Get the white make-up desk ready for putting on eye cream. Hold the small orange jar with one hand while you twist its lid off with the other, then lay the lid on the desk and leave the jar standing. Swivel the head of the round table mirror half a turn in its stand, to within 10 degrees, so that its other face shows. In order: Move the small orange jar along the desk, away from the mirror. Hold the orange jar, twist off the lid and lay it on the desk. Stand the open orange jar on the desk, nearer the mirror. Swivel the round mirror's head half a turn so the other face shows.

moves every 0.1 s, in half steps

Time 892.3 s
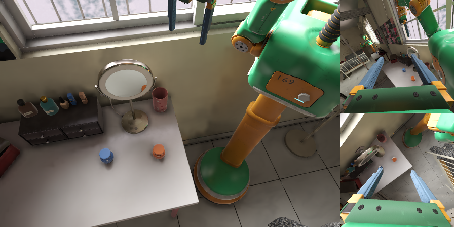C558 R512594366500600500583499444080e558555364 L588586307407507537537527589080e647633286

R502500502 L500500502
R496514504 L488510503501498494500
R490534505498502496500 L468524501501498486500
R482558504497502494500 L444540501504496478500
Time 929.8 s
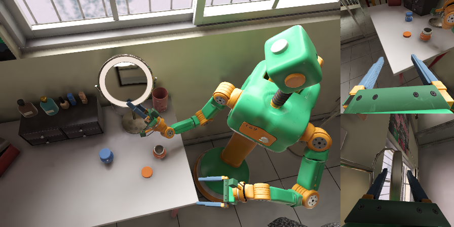C558 R460684384431434529516447417056e547729388 L531726299416553513515500599080e629713293

R506500499496500500500
R513508493488500499500
R525514488478500496505
R535522485470500495500
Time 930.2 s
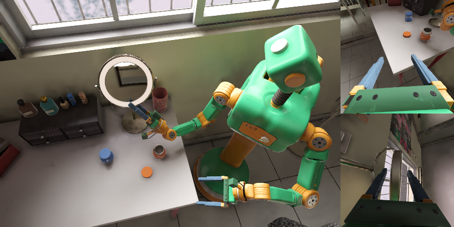C558 R462686383430438535515440422061e549730385 L531726299416553513515500599080e629713293

R542528483464500495500
R542532483462502493500
R538526479467504491500
R535508471473508490500
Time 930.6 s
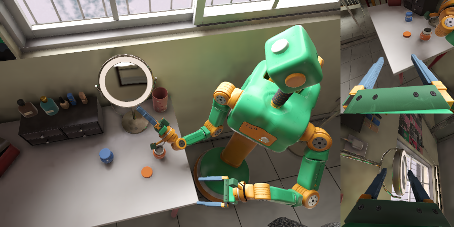C558 R470693378427453550510421440061e557729374 L531726299416553513515500599080e629713293

R529480462481514486500e499484440
R520450452494520479500e469478437
R511430445504524476500e450466428
R509422445506526476500e442450421
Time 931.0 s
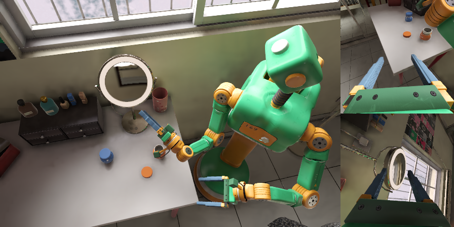C558 R475684368430468563490417446061e553724359 L531726299416553513515500599080e629713293

R510428457500522480500e450442428
R507446487485514493500
R505462508472508504500
R502474518465506509500
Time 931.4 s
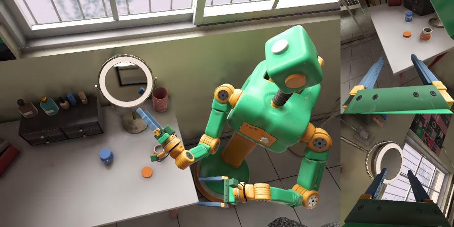C558 R476673363436481574477413457061e546713346 L531726299416553513515500599080e629713293

R502478520465504509500
R502480520465504509500
R502480520465504509500
R502480520465504509500
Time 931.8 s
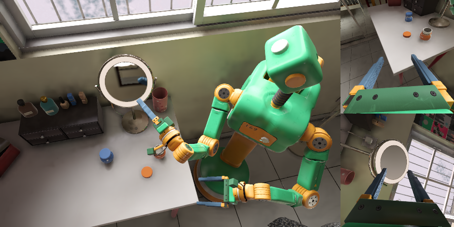C558 R476668367439498579481403483061e542705341 L531726299416553513515500599080e629713293

R504478518465504509500
R504478518465504509500
R503478516465504509500
R503480516465504509500
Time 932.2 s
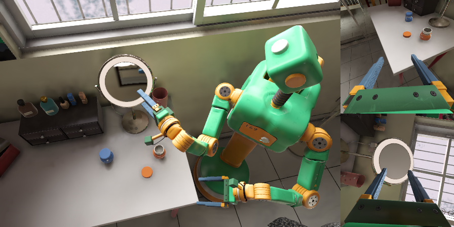C558 R476664370441516579487401511061e538694337 L531726299416553513515500599080e629713293

R503480516465504509500
R503478516465504511500
R503478516465504509500
R503480516465504509500
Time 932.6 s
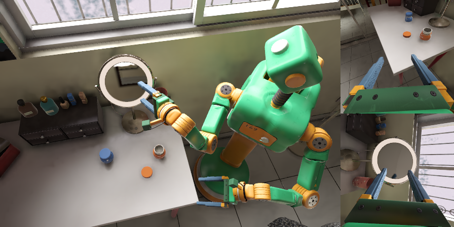C558 R476659374442533575494407537061e535683335 L531726299416553513515500599080e629713293

R503480516465504509500
R501478514465504509500
R501478514465504509500
R503478514465504509500
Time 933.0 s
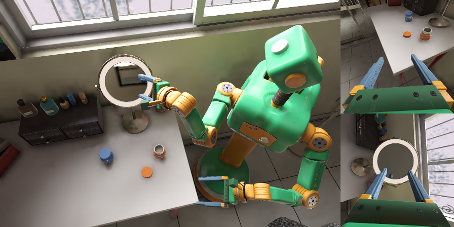C558 R476655377442549565501421561061e533671336 L531726299416553513515500599080e629713293

R503478514465504509500
R503478512465504509500
R501476514465504509500
R501476514465504509500e506444519
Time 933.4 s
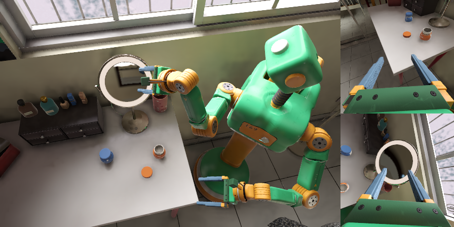C558 R475650379441561552508440580061e531658339 L531726299416553513515500599080e629713293

R501476512465504509500e517446517
R503476512467504511500e512448521
R503474512465506511500e510452525
R501474512465506509500e512450529
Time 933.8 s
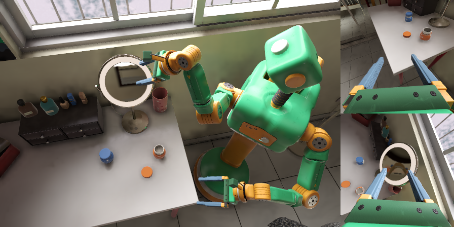C558 R475645382438569536514465592061e534646345 L531726299416553513515500599080e629713293

R501476512465504509500e511454533
R501476512465504509500e513458535
R501474512465504509500e513460535
R501472512465504509500e509464537
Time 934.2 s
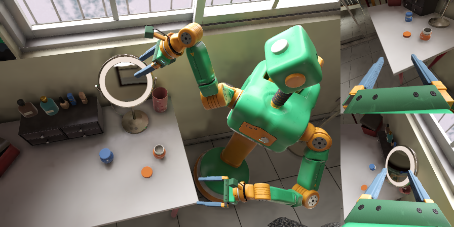C558 R475639384435573519519491598061e537636353 L531726299416553513515500599080e629713293

R501472512465504509500e507470539
R501474512465504509500e511472539
R501476510469504509500e515476535
R501478508475504508500
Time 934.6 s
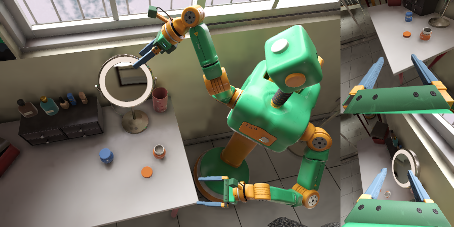C558 R474634386430572502521518596061e539630362 L531726299416553513515500599080e629713293

R501484506483504507500
R502492502492502503500
R502498500
hold
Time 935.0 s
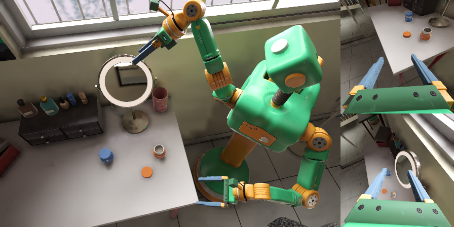C558 R474632387429570497522526594061e540628364 L531726299416553513515500599080e629713293

hold
R505510514496494504500
R503520530489486507500
R504530549483480509500
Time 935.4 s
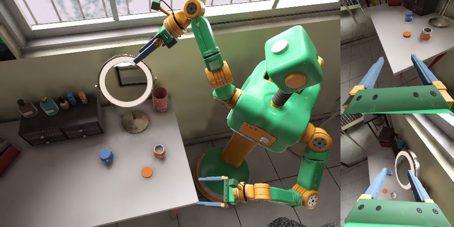C558 R474635391427567488515532594061e540628365 L531726299416553513515500599080e629713293

R505538561479476510500
R505542563477474510500
R503542560479474512500
R498542552481476512500
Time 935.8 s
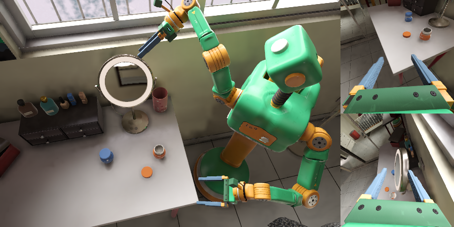C558 R474644404426556463493548587061e539625380 L531726299416553513515500599080e629713293

R491544539483478509497
R473542510490486505500
R458536480498496502496
R451536466
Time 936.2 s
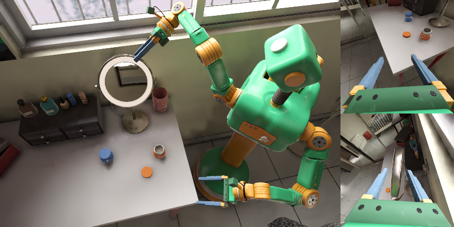C558 R467653405428551453484554583057e535627388 L531726299416553513515500599080e629713293

R451534466
R460528475
R473520484
R489508491
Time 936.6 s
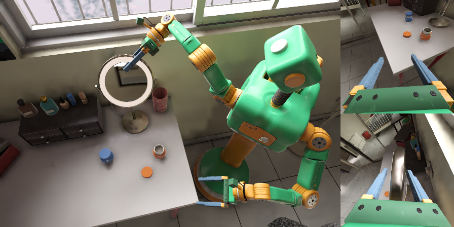C558 R459658399428551453484553583057e530629384 L531726299416553513515500599080e629713293

hold
hold
R502500500500500500487
hold
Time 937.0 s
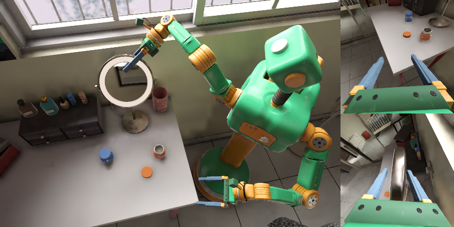C558 R459659399428551454484553583045e530629384 L531726299416553513515500599080e629713293

hold
hold
R504498500500500500466
hold
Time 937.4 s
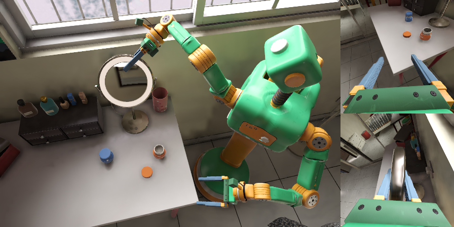C558 R459659399428551454485553583028e530629384 L531726299416553513515500599080e629713293

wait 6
R504498498
hold
hold
hold
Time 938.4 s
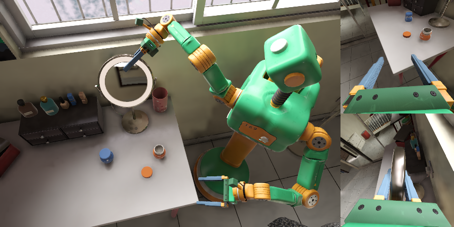C558 R459659399428552454485553583028e530629384 L531726299416553513515500599080e629713293

R504498496506500502500
R504498496514500503500
R505498492522500506500
R505498488528500506500
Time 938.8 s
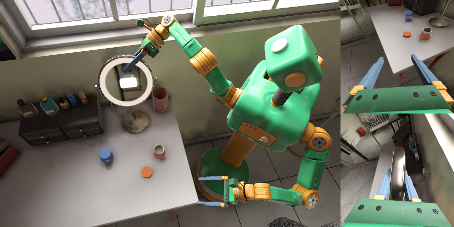C558 R459658398426555461484543589028e530629380 L531726299416553513515500599080e629713293

R505498486532500507500
R503498486532498505500
R503500486530498505500
R505500486530498505500
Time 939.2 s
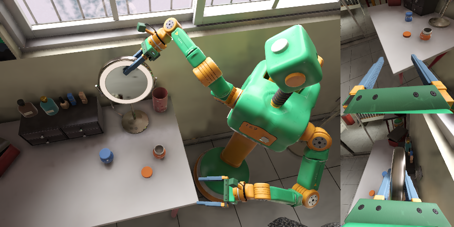C558 R459657395424559474483520596028e532630370 L531726299416553513515500599080e629713293

R505500484530498505500
R505500484528498504500
R505500486524498504500
R505500488518498504500 L502500500
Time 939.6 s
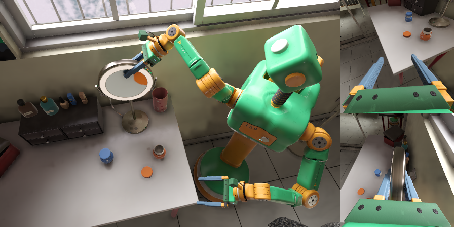C558 R460657393422560486482500598028e534633361 L531726299416553513515500599080e629713293

hold
R504502498504500500500
hold
R502502500
R502500500500500500500
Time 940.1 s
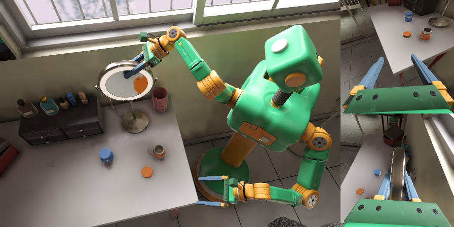C558 R460657392421560486482499598028e535633359 L531726299416553513515500599080e629713293

hold
hold
hold
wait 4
R504498500500500500536
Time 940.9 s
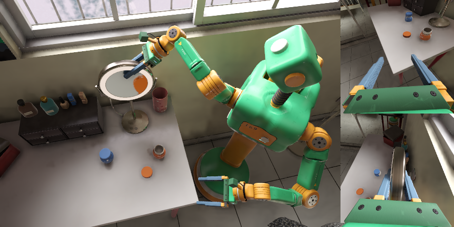C558 R460657392421560486482499598028e535633359 L531726299416553513515500599080e629713293

hold
R502500500504500500500
R502500500
hold
